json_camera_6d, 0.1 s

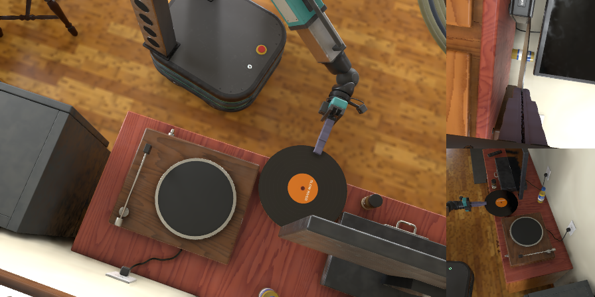R 301 7 1392, -41 89 -20, 1 -22 -98, 1. Camera 1410, 1 -23 -97
{"arm": {"position": [0.301, 0.007, 1.392], "rotation": [0.912, 0.400, -0.085, 0.006, -0.220, -0.975], "gripper": 0.001}}

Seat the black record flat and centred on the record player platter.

{"arm": {"position": [0.292, -0.024, 1.362], "rotation": [0.901, 0.423, -0.094, 0.006, -0.229, -0.973], "gripper": 0.000}}
